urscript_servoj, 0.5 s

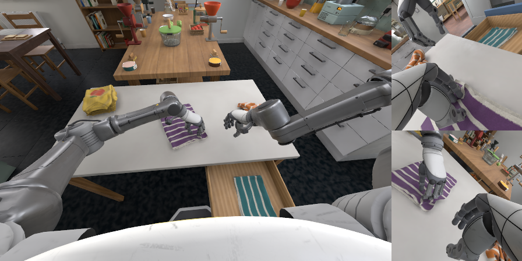R joints 92 75 -130 141 8 -45 105, 488 -210 915, -1 1 -100, 93 35 0, 39, tips 14 23 134, 25 78 135, 6 79 135, -11 79 131. L joints 54 31 -62 101 81 -61 -32, 556 -39 825, -1 -3 -100, 17 98 -3, 21, tips 15 -32 134, 25 -69 135, 6 -69 135, -12 -70 131. Torso joints 723. Base. Camera 130 -8 1413, 60 -5 -80, -9 -100 0
servoj([1.6073, 1.3109, -2.2745, 2.4526, 0.1417, -0.7908, 1.8251]) # right
rq_move(159) # right
set_thumb([0.014, 0.023, 0.134]) # right
set_index([0.025, 0.078, 0.135]) # right
set_middle([0.006, 0.079, 0.135]) # right
set_ring([-0.011, 0.079, 0.131]) # right
servoj([0.9452, 0.5453, -1.0822, 1.7552, 1.4174, -1.0561, -0.5530]) # left
rq_move(202) # left
set_thumb([0.015, -0.032, 0.134]) # left
set_index([0.025, -0.069, 0.135]) # left
set_middle([0.006, -0.069, 0.135]) # left
set_ring([-0.012, -0.070, 0.131]) # left
set_torso([0.723])
set_base([0.000, 0.000, 0.0000])

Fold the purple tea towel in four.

rq_move(160) # right
set_middle([0.006, 0.078, 0.135]) # right
set_ring([-0.012, 0.079, 0.131]) # right
servoj([0.9413, 0.5421, -1.0850, 1.7502, 1.4127, -1.0522, -0.5566]) # left
rq_move(203) # left
set_index([0.025, -0.070, 0.135]) # left
set_base([0.000, 0.000, -0.0002])
